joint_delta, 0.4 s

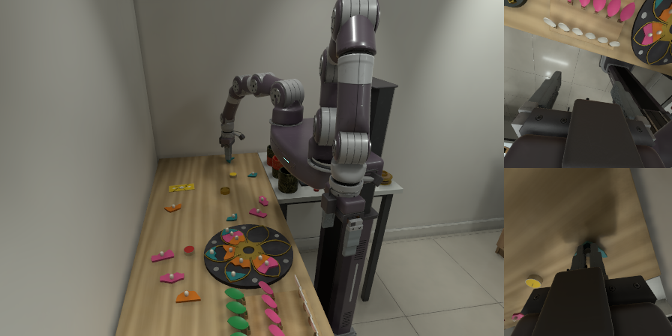R joints 73 87 1 57 1 34 -44, 211 -664 834, 1 1 -100, -48 -87 -1, 12. L joints 70 -11 46 120 0 25 -70, 141 406 1098, 0 0 -100, 0 -100 0, 94. Torso joints 863. Base. Camera 484 931 1574, -22 -87 -45, -97 25 0

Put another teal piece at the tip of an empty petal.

R469326581711495382344496 L500501500499500500500500 B500500500
